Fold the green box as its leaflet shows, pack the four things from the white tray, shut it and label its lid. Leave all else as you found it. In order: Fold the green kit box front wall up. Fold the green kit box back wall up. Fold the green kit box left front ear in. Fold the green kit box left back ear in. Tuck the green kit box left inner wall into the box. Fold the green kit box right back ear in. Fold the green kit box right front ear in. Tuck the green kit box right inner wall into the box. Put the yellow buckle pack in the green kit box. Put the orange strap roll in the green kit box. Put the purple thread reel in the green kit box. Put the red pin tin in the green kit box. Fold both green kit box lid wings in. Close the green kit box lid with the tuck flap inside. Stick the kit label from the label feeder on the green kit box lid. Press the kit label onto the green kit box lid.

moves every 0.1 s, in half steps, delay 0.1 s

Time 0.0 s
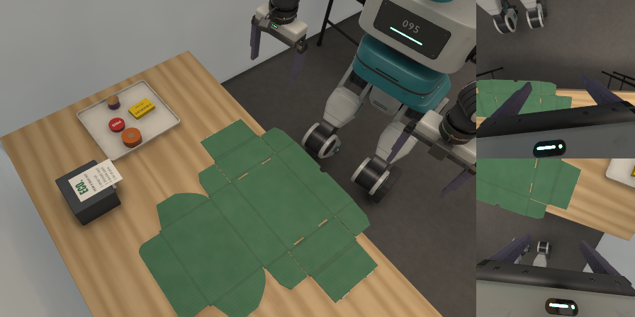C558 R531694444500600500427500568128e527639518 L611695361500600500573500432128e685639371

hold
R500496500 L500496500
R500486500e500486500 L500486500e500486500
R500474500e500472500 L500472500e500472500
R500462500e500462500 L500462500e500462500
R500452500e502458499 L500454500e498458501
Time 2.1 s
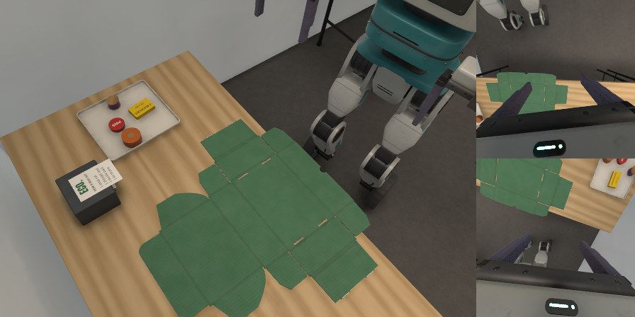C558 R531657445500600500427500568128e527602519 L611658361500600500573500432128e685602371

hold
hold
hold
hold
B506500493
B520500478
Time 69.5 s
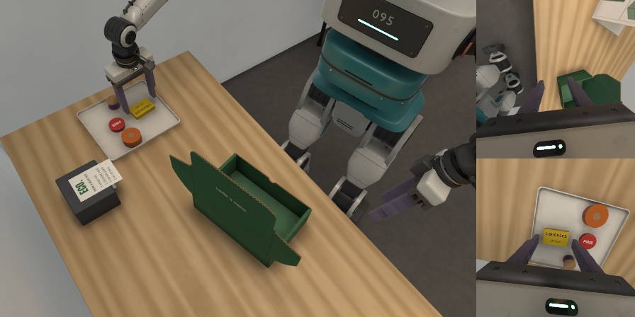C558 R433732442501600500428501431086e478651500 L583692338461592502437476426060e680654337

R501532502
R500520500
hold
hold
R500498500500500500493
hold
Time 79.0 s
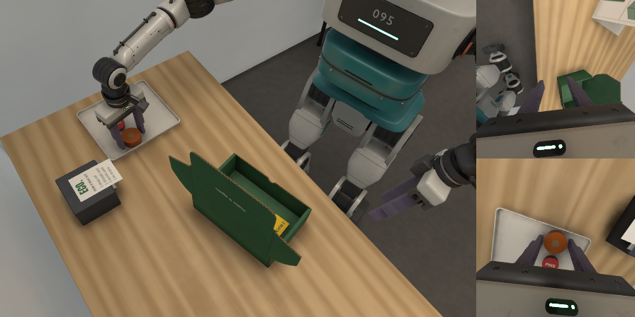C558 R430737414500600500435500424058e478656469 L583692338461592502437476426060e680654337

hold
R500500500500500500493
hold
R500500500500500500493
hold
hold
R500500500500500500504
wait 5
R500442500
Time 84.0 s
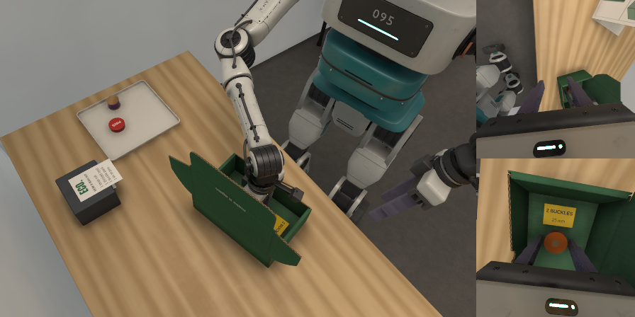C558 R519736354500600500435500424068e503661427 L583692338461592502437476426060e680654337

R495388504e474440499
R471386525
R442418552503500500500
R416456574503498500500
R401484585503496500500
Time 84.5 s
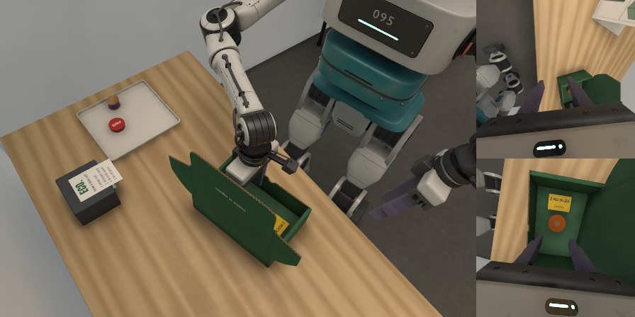C558 R507713363499600500436499423068e491650436 L583692338461592503437476426060e680654337

R398500590504498502500
R396502591504498502503e452492589
R396500591504496502500e459488591
R395498590502496503504e468492587
R397500589502498503500e476492584
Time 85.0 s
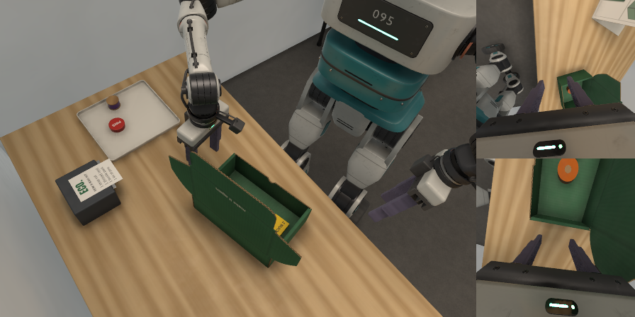C558 R479713387497600502438499421072e478649461 L583692338461592503437476426060e680654337

R397502589502498503500e482492579
R397500589504498505500e487490572
R398500590504496505500e492490569
R398500590e496490564
R395500590502498503500e498490554
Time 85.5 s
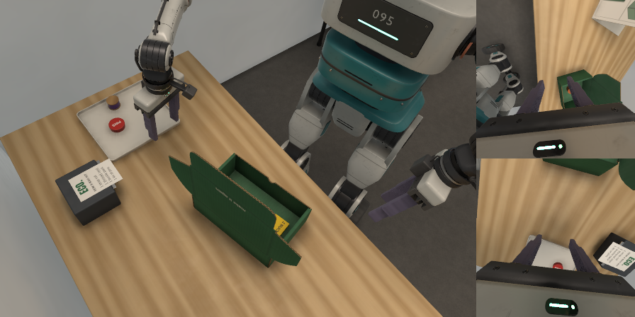C558 R451713412494600504440499420072e475646482 L583691338461592503437476426060e680654337

R395500590502498503500e499488546
R397500589502496503500
R397500589504496505500
R400504586
R411524578502498503500
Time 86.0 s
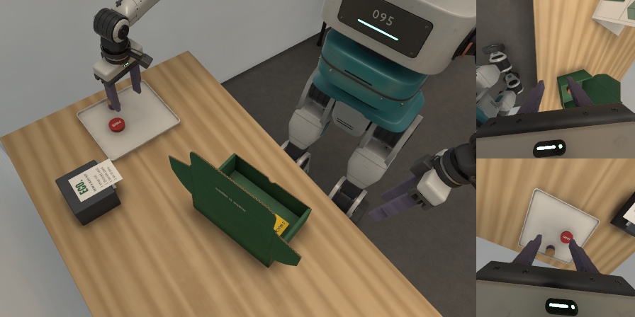C558 R423714436492599506442500418072e476645491 L583692338461592502437476426060e680654337

R427542563502498503500
R455534537502498503500
R481518515
R494504502
hold
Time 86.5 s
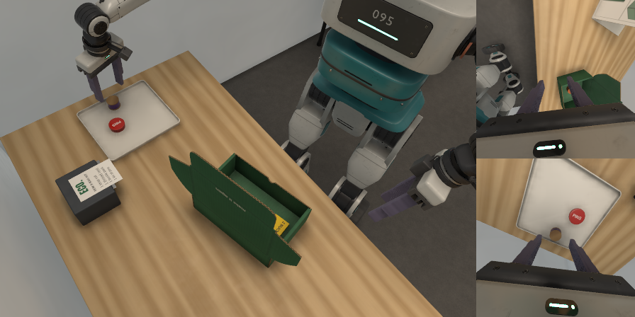C558 R412720446490599507443500418072e476647489 L583692338461592502437476426060e680654337

hold
hold
R497534502500500500493
R492566506
R494564505
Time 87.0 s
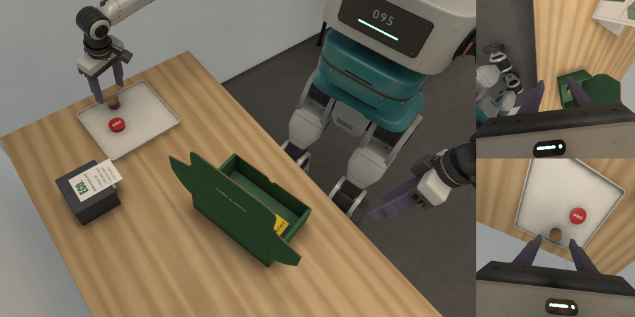C558 R411727446490599507443500418072e476650488 L583692338461592502437476426060e680654337

R495542504
R497534502
R497532502498500501493
R498520501
R498506501501500502495
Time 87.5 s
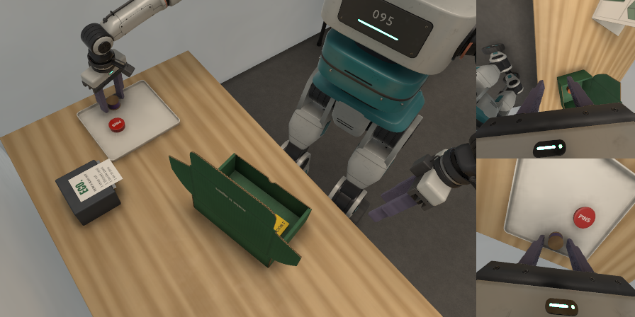C558 R410737447490599506443500418058e477653486 L583692338461592502437476426060e680654337

hold
R499498498500500500493
hold
R502500499500500500493
hold
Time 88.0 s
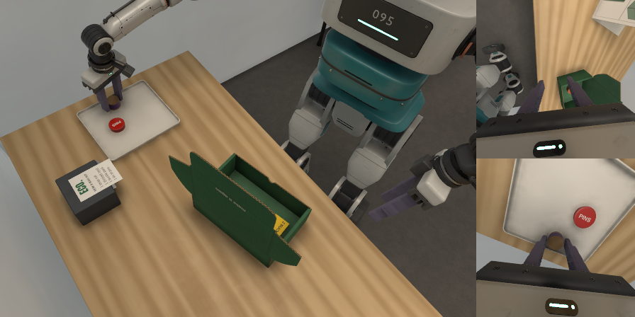C558 R410736447490599507443500418039e477653485 L583692338461592502437476426060e680654337

R501500502500500500493
hold
R500500500
hold
R500500500500500500493
R500500500500500500504
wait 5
R500444500e494472512
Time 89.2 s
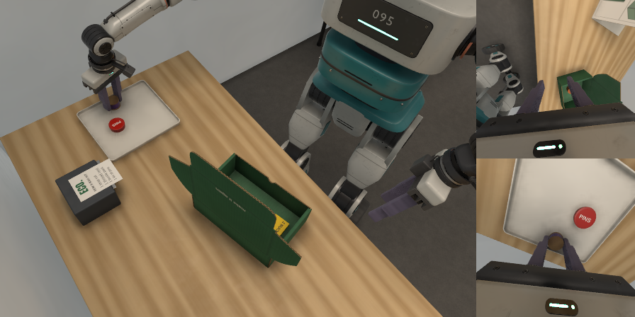C558 R410736447490599507443500418037e477653486 L583692338461592502437476426060e680654337

R503390498e491448524
R516374488
R538394474
R567434449502502499500
R592474430
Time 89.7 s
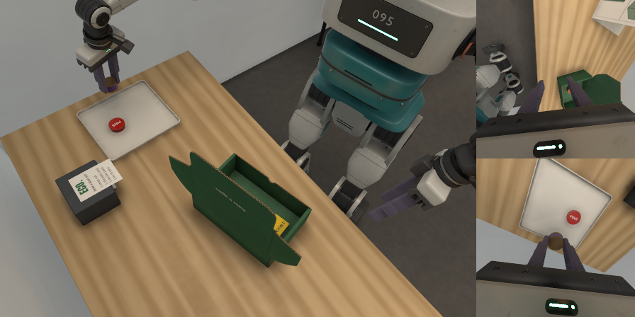C558 R421710439489599507443499418037e476643492 L583692338461592502437476426060e680654337

R604496419500502497500
R607502416499504498500
R608502418499504498500e497502470
R608502418e497504457
R605500417500504497500e499508446
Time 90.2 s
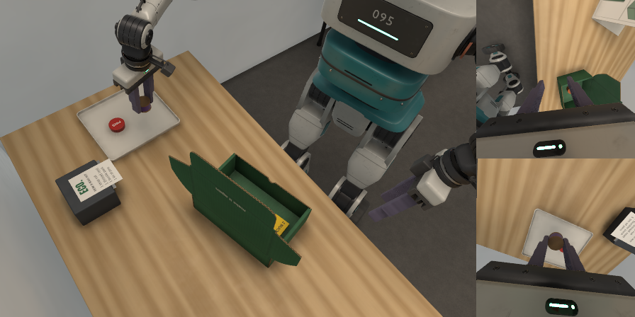C558 R447709419489599507441499419037e475644486 L583691338461592502437476426060e680654337

R607502419e500506437
R607502419499502498500
R607500419499502498500
R604500419499504498500
R604500419500504500500
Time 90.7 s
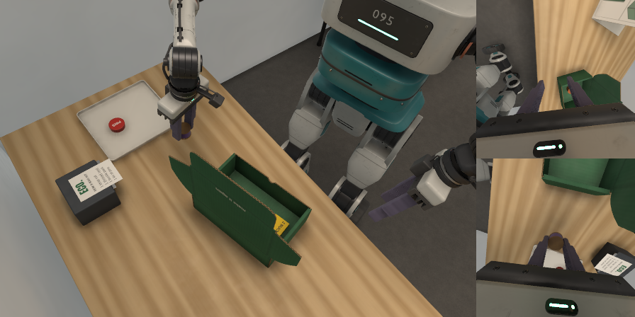C558 R476710397490599507438500421037e477647467 L583692338461592502437476426060e680654337

R605502420
R607500419499502498500e534502406
R605500420499504498500e541496406
R604502419
R599516422500502500500
